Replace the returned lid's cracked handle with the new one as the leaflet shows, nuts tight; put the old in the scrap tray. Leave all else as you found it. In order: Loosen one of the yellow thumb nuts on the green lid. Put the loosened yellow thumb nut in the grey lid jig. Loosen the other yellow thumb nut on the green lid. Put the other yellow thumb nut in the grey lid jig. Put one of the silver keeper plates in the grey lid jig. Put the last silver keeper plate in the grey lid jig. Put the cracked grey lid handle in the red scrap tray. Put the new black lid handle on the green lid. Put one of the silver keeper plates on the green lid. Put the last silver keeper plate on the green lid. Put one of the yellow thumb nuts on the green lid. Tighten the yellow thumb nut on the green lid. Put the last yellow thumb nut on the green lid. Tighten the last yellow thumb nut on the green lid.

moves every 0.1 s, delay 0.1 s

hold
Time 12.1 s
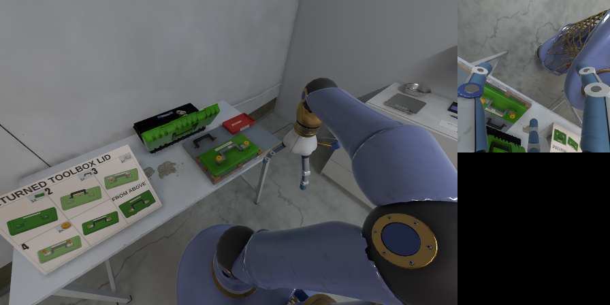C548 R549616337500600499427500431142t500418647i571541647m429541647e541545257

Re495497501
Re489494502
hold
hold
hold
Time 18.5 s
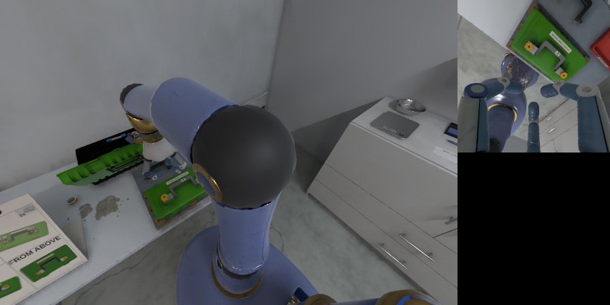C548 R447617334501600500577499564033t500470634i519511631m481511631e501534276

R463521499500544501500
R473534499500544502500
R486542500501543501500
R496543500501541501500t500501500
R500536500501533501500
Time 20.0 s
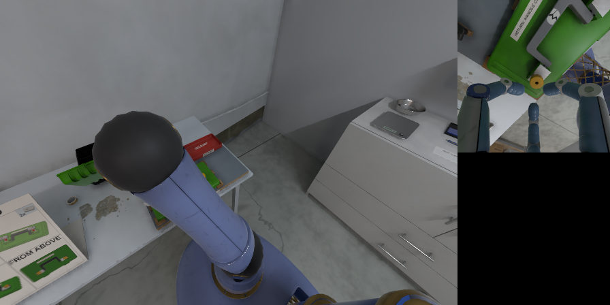C548 R433656334500600500568500427033t500475633i521512633m479512633e471541284

hold
hold
R503509500e494502499
R505517501e486506498
R504520502e483508498
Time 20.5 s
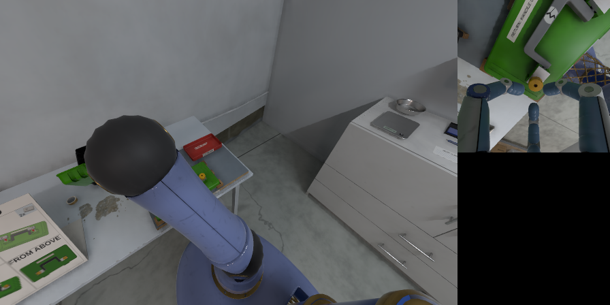C548 R433658334500600500567499426033t500475633i521512633m479512633e469542283

R503519502501500500500e484508499
R502512501e490505499
Re496501499
hold
hold
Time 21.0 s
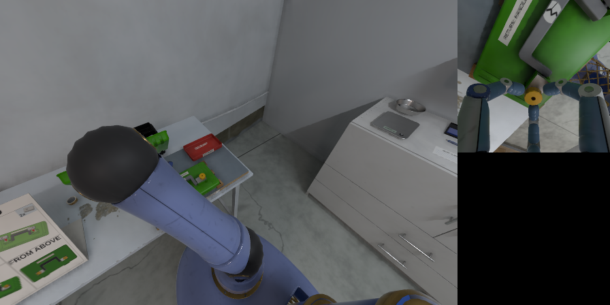C548 R434665335500600500567500426033t500475633i521512633m479512633e462546283

R500500500500499500500t500503500i498499500m502499500
R500500500500498500500t500505500i496498500m504498500
R500500500500497500500
R500500500500497500500t500504500i496497500m504497500
R500499500500497501500t500498500i496497500m504497500
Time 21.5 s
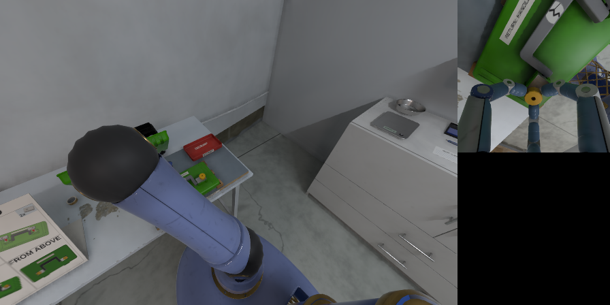C548 R434665335500600500569500428026t500479633i518511633m482511633e462546283

Ri496497500m500500499
R500500500500498500500t500501498i498499498m502499498
R500500500500493499500t500505497i495498496m505497496
R500500500500473500500t500504498i496498497m505498498
R500500500500452500500m505498498
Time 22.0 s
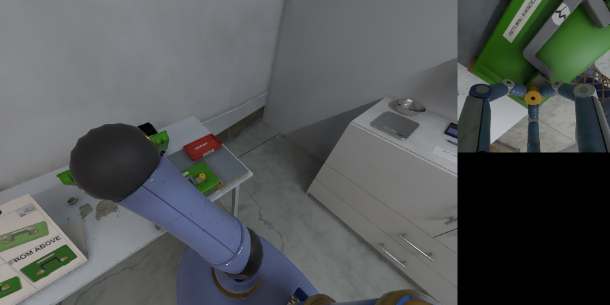C548 R434665335500600500577500437024t500479632i516510632m483509632e463545283

R500499500500443500500t500503499i496496497m506498497
R500499500500441500500t500504499i495496497
R500499500501440500500t500505498i494496496m507497496
R500499500501440500500
R501499500500440500500
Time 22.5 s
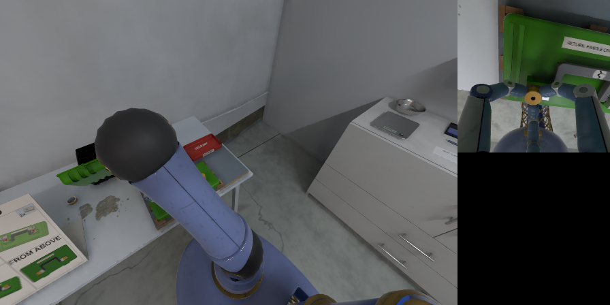C548 R434665335500600501592500538023t500480632i516510632m483509632e468543289

R501499500500441500500
R500499500500441500500
R500499500500440500500
R500499500500440500500
R501499500500441500500
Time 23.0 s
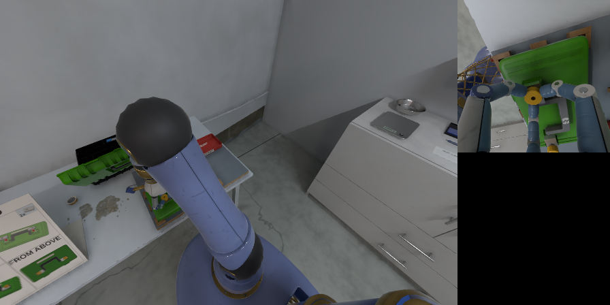C548 R434665335500600500506500600023t500480632i516510632m483509632e473543294

R501499500500441500500
R500499500500440500500
R500500500500440500500
R501500500500440500500
R501499500500440500500
